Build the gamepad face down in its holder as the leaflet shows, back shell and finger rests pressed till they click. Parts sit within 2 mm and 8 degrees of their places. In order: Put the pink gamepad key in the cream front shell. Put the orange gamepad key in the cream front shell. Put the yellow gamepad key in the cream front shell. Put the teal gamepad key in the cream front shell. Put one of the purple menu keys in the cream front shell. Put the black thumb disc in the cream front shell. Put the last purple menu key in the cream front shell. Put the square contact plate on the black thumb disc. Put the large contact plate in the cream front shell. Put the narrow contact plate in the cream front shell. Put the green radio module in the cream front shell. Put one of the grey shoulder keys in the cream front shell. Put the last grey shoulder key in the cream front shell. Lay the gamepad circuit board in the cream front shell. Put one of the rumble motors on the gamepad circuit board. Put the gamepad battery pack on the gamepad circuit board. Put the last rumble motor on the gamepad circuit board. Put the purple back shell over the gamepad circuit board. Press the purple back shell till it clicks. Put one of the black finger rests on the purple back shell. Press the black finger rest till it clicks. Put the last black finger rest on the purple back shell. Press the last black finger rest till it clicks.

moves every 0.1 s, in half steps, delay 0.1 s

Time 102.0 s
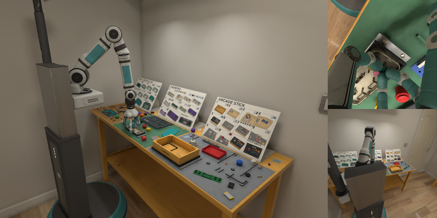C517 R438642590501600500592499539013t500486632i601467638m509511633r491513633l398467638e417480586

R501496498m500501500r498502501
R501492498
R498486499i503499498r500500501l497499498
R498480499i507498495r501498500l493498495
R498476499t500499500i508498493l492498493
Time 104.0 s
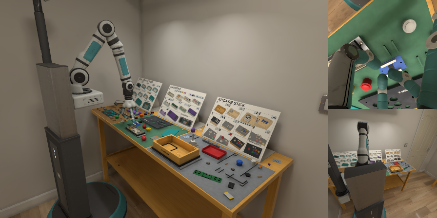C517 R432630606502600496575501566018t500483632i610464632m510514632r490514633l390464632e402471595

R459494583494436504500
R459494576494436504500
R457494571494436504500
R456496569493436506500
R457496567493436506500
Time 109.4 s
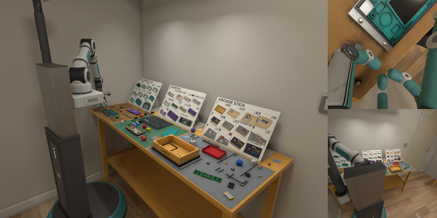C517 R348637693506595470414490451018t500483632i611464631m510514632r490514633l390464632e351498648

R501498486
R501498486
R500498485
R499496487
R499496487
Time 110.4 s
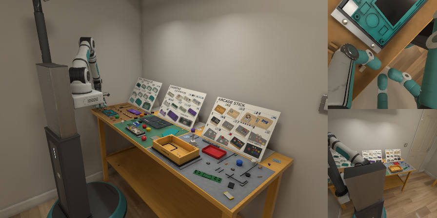C517 R348637688506595470414490451018t500483632i611464631m510514632r490514633l390464632e351495647

R501478503
R500470500
R499464497
R499464497
R501476498
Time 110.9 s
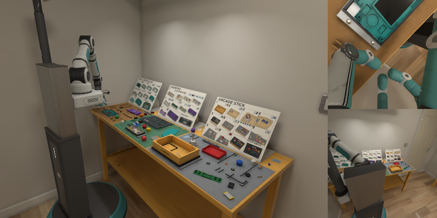C517 R348631689506595470414490451018t500483632i611464631m510514632r490514633l390464632e351491644

hold
hold
hold
R498494506503508497500t500501500i502499498m499499500r501499500l498499498
R494490515506516496500t500502499i501500499m499498499r501498499
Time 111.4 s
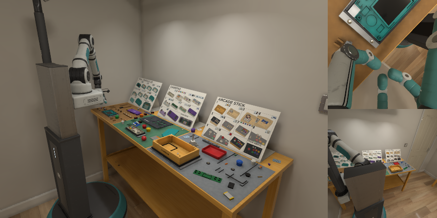C517 R348629689506595470414490451018t500483632i611464631m510514632r490514633l390464632e351490643

R492490520508524495500t500501500i502499498m499499500r501499500
R492496525511534494500t500502499i501500499m499498499r501498499
R491498529514542492500t500500501i502499498m500500501r500500501l497499497
R492500527516546491500
R492500527517548494500
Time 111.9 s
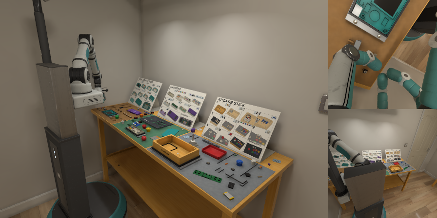C517 R346628695505597477403499475014t500485632i612464630m509512632r491512632l389464631e351490643

R492502525517548496500
R494504526517550496500
R492506525516550498500
R492506527515546500500
R492508527513542499500
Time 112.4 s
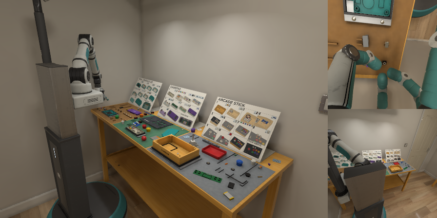C517 R344629704502600490402504522015t500484633i613463629m509513633r491513633l389464631e350490643

R492514525511536500500
R493518523510530502500
R496520516506520500500
R496518509504512501500
R497512501
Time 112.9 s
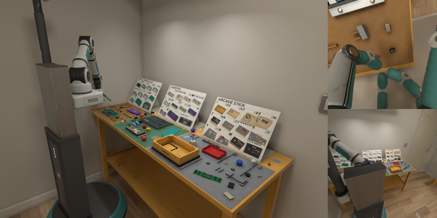C517 R342633711500600499414501551015t500484633i613463629m509513633r491513633l389464631e350493645

R500502500
R501498498
hold
R501500498
R510510508501498498500
R517520517501496498500
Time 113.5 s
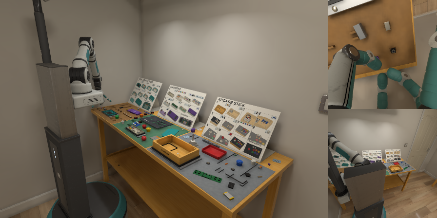C517 R342636712500600500415500553015t500484633i613463629m509513633r491513633l389464631e350495646

R512518513500496500500
hold
hold
hold
hold
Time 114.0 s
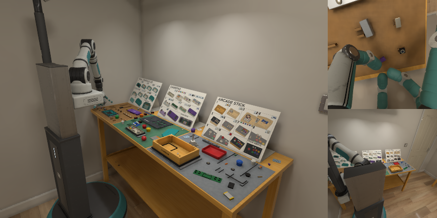C517 R344639715500600500414500551015t500484633i613463629m509513633r491513633l389464631e351498649

R499504497500502500500
R499512497500504500500
R499518497500504500500
R501518498502504501500
R501514496
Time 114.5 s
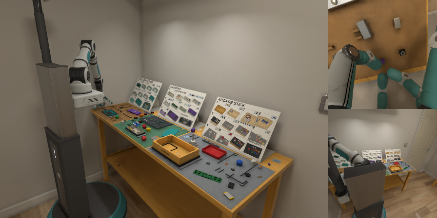C517 R344642715500600500415500552015t500484633i613463629m509513633r491513633l389464631e350500650

R501510496
R499508497500500500500
R499506497
hold
R501500498
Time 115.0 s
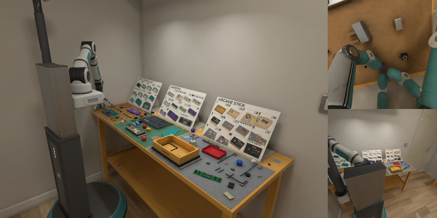C517 R344645715500600500415500553015t500484633i613463629m509513633r491513633l389464631e350502651

Rt500502500m499498500r501498500l498499498
Rt500505500m497496500r503495500
hold
Rt500505500m497496499r504495499
Rt500505500m496495499r504495499
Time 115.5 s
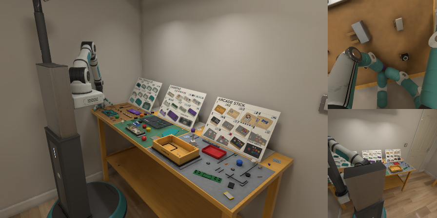C517 R344645715500600500415500553007t500489633i613463629m507510633r493509633l387463629e350503651

Rt500503500m498498499r504495500
Rt500502498i499501501m498498497r502498497l501500501
Ri496501503r502498496l503501503
R500500496t500502497i495502504l504502504
R500494496i494502505m498499499l505502504
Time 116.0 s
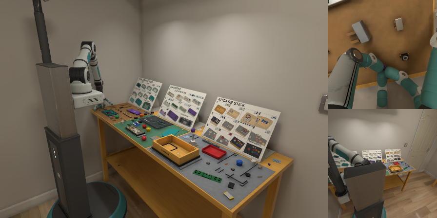C517 R344645715500600500415500553005t500490633i612464630m508509633r494508634l388463630e350502651

R499490497i495502504
R501484498
R501480498i495501504l505501503
R501478498
R501476498
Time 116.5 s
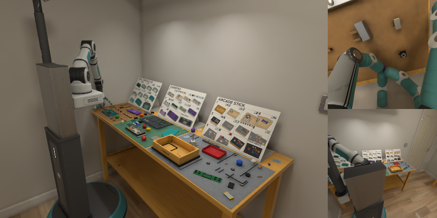C517 R344642715500600500415500553005t500490633i604466636m507509633r494508633l395466635e351501650

R499476497i498501501l502501502
R499480497
R500488496
R501494496
hold
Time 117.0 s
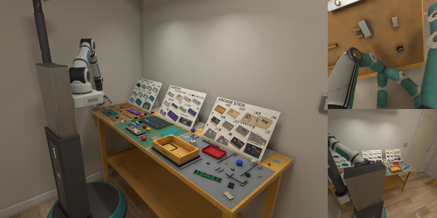C517 R344638715500600500415500553005t500490633i601467638m507509633r494508633l398467638e351497648

hold
R502488494
R508478490500498500500
R522476476500494500500
R539484460500490500500
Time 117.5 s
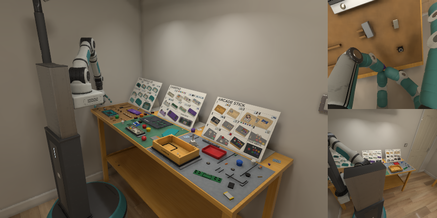C517 R345635714500600500415500552005t500490633i601467638m507509633r494508633l398467638e351496647

R559490443500484500500
R569492433498478499500
R574492426498472499500
R577494425499468497500t500503497m498498498r501498498
R577494425499466497500
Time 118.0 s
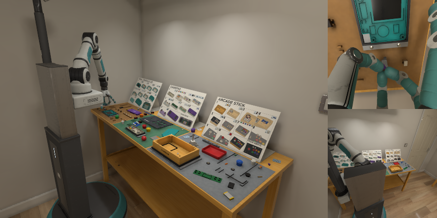C517 R363633697500600500406500534005t500490633i601467638m507509633r494508633l398467638e359487641

R576496427498464499500
R576498427498464499500
R577500425498464499500
R577500425496464499500
R577502425496464499500
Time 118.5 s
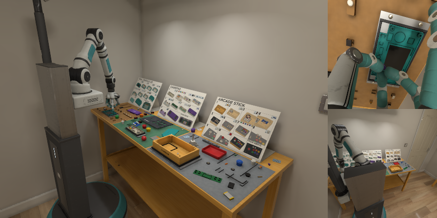C517 R384633677501600498400501501005t500490632i601467638m507509633r493508633l398467638e371480633

R576504427498466499500
R574506426498468499500
R570510431499474497500
R563514439499480497500
R549520451498484499500
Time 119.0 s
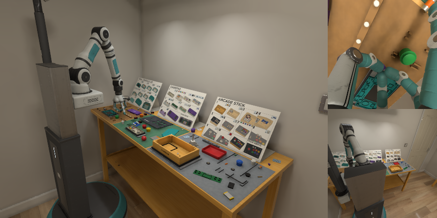C517 R404635658502600497404501473005t500490632i601467638m507509633r493508633l398467638e384478626

R538524463500490500500
R521526478r501498499
R508524490
R500514496
R499504497
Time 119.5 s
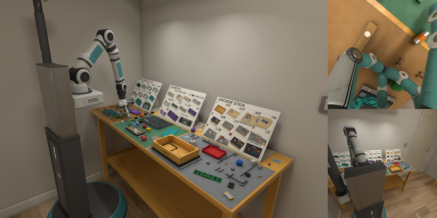C517 R411642651502600497406501466005t500490632i601467638m507509633r493508633l398467638e392482626

hold
hold
R501504498
R501510498
R501512498500498500500
R501508498
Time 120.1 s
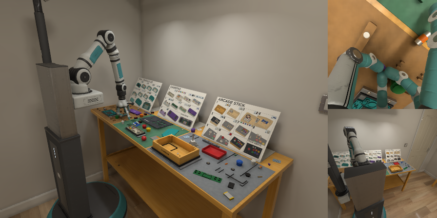C517 R411643651502600497406501467005t500490632i601467638m507509633r493508633l398467638e393484627

hold
R500502496t500502498r500499499
Rt500501500m499499500r500499500
Rt500499500m500501500r500500499
Rm501501500r500501500
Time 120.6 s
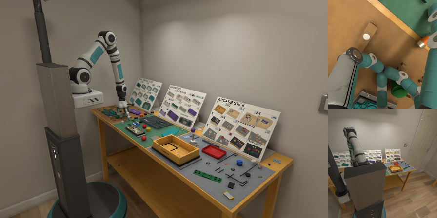C517 R411645652502600497406501466006t500490632i601467638m507508633r493509633l397466637e394485628

Rt500498500
Rt500498500m501502500r499502500
Rt500496500m502503500r498503500
Rm502503500r498503500
hold
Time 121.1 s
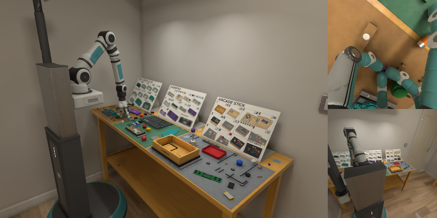C517 R411645651502600497406501466010t500487632i601467638m509510633r492510633l397466637e394485628

hold
Rl501501501
R501494498
R499488497
R499482497
R499476497
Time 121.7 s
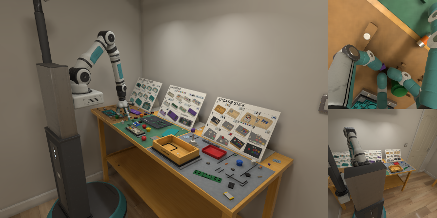C517 R411644652502600497406501466015t500485632i601467638m510512633r490512633l398467638e393484628

R501470498i503499498r500501500l497499498
R501468498i507498495l493498495
R501470498t500499500i508497494r500501499l492497493
R501476498i508497494l493498494
R501486498i506498495
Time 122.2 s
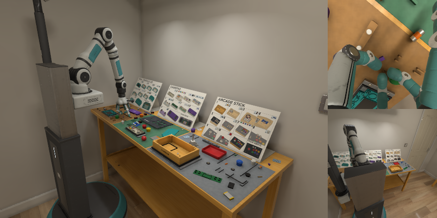C517 R411637652502600497406501466016t500484632i607465634m510512633r491513633l392465633e390479623

Rm499501500
Rl496499496
Ri502500498
R500498496500502500500t500499500m501501499r499501500l496498496
R500494496500510500500i503499497
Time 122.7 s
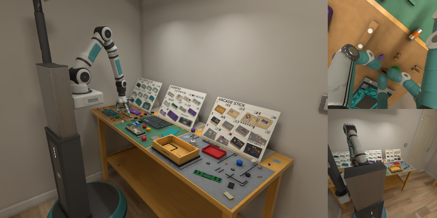C517 R411635652502600497406501466016t500484632i611464631m509513633r491513632l390465632e389478622

R501490498501520498500m501501500
R501490498503534499500l499500499
R499494497503544499500
R501496498503552499500
R501496498502558501500l498499498
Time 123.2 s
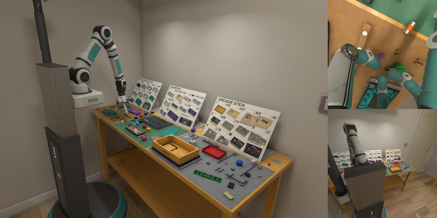C517 R411634651502600498401502490019t500483633i612464630m510514633r490514632l388464630e389476621

R501496498502562501500
R501498498503562499500l498499498
R499498497503562499500
R499498497502562501500
R501498498502562501500
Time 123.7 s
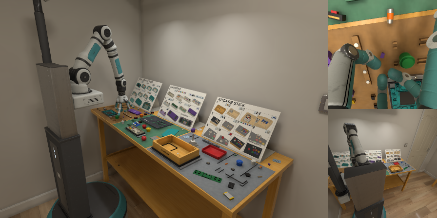C517 R411633652501600499411502546019t500483632i612464630m510514633r490514632l387463629e389476620

R501500498502562501500
R499502497502560501500
R499502497502554501500
R501502498502546501500
R501502498500538500500
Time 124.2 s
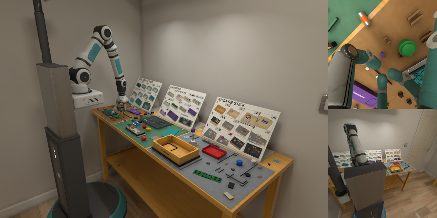C517 R411634652500600500450500586019t500483632i612464630m510514633r490514632l387463629e389476620

R499504497500528500500
R499506497502518501500
R499504497
R501500498500502500500
hold
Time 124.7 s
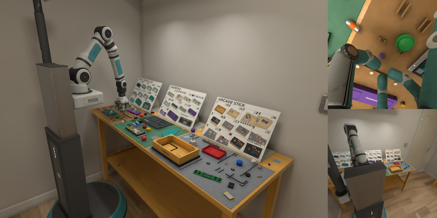C517 R411635652500600500471500596019t500483632i612464630m510514633r490514632l387463629e390477621

hold
R499510497500504500500
R499522497500506500500
R501528498500506500500
R501528498500506500500
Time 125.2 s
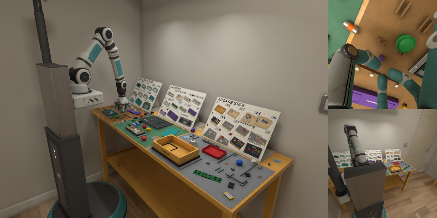C517 R411638652500600500474500596019t500483632i612464630m510514633r490514632l387463629e391479623

R500526496
R499520497
R499514497
R501508498
R501506498
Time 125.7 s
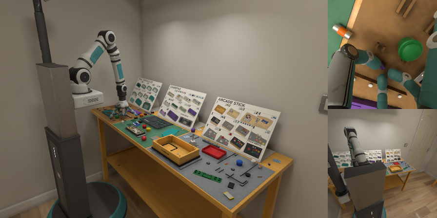C517 R411644652500600500476500597019t500483632i612464630m510514633r490514632l387463629e394484627

hold
hold
Rt500502500i501500499m499499500r501499500
Rt500505500m497496500r503496500
hold
Rt500505500m497496500r503496500
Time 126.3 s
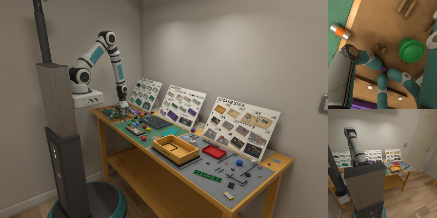C517 R411645652500600500476500597016t500485633i611464631m509513633r490513633l387463629e395485628

Rt500505500i502499498m497496500r503496500
Rt500505500m497496500r503496500
Rt500501498m499498498r501499498l501500501
Rt500502497i499500501m498498497r502498497l503501503
Ri497501503l504502504
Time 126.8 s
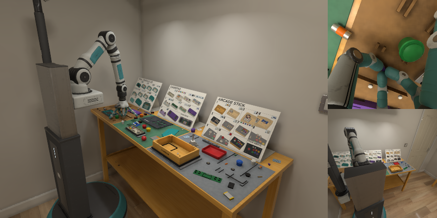C517 R411645652500600500476500597008t500489634i612464630m508510634r492510634l387463629e394485628

R500496496i496501503l505502504
R500490496i496501503l504501503
R501486498
R501482498i496502503l505501503
R501478498i495502504l505502504
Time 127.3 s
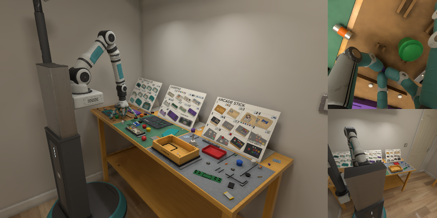C517 R411644652500600500476500597008t500488633i607465634m507510633r492510633l393465634e394484627

R501476498
R499478497
R499480497
hold
hold
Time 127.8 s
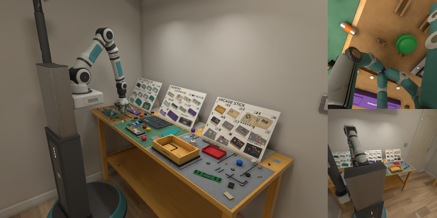C517 R411638652500600500476500597008t500488633i602467638m507510633r492510633l398467638e392480623

R501498498
hold
R502496494
R511492483
R521488468500498500500
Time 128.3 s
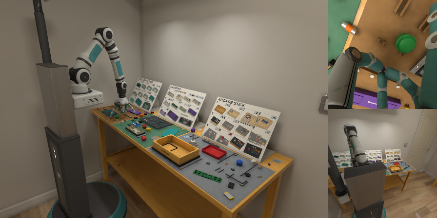C517 R411638652500600500476500597008t500488633i602467638m507510633r492510633l398467638e391479623

R536488445500494500500
R547488428500490500500
R554488412500486500500
R555488403501482498500
R553490398501480498500
